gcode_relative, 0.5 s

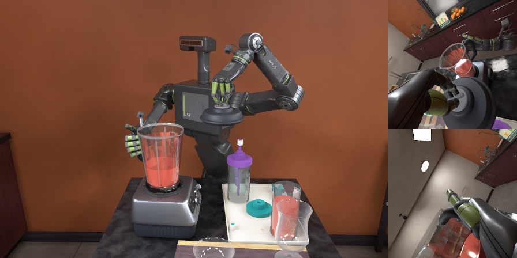R 630 186 1233, 20 93 29, 97 -23 6, 0, tips 65 96 80, 23 73 104, 5 75 109, -12 70 104, -31 64 90. L 427 364 1344, 0 0 -100, -93 36 0, 4, tips 15 -40 124, 24 -58 125, 7 -60 125, -10 -43 56, -22 -42 51. Base. Camera 1359 932 1604, -76 -57 -31, -59 80 -1

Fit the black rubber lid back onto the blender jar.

T1 M100 (index) 0.3 3.0 0.9
T1 M100 (middle) -0.4 3.9 1.4
T1 M100 (ring) -0.8 3.3 1.1
T2 G91 G1 X88.7 Y-47.6 Z41.4 A0.0 B0.2 C8.6 S0.0
